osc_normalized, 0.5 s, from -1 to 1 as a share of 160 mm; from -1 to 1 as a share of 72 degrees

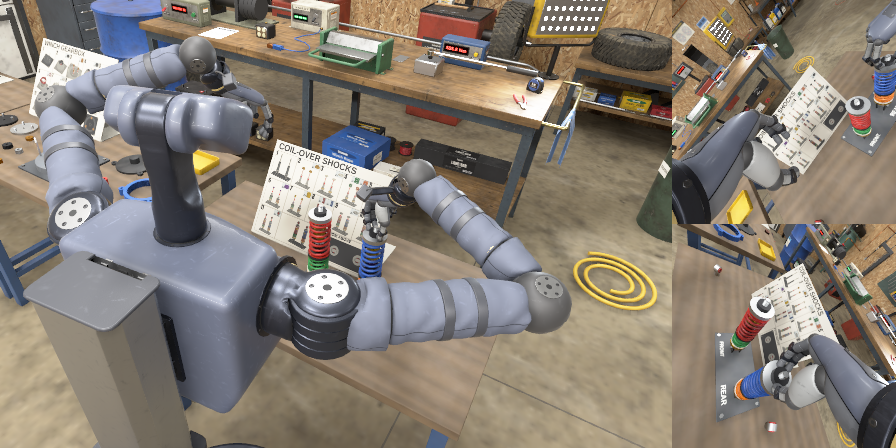R 467 -180 1036, -1 -1 -100, 70 71 -1, 24, tips 15 27 124, 23 67 125, 6 67 125, -10 40 62, -21 39 56. L 500 161 1182, 0 0 -100, -86 50 0, 46, tips 15 -16 124, 24 -77 125, 6 -77 125, -10 -40 66, -22 -39 59. Base. Camera -372 -400 1687, 75 29 -60, 39 -92 5

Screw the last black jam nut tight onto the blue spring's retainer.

[0.001, 0.002, -0.005, 0.001, -0.003, -0.779, 0.80, -0.006, -0.067, 0.014, 0.006, 0.019, 0.005, -0.001, 0.031, 0.009, 0.001, -0.001, -0.009, -0.003, -0.001, -0.008, 0.000, 0.000, 0.000, 0.000, 0.000, 0.000, 0.06, 0.000, 0.000, 0.000, 0.000, 0.000, 0.000, 0.000, 0.000, 0.000, 0.000, 0.000, 0.000, 0.000, 0.000, 0.000, 0.000, 0.000, 0.000]
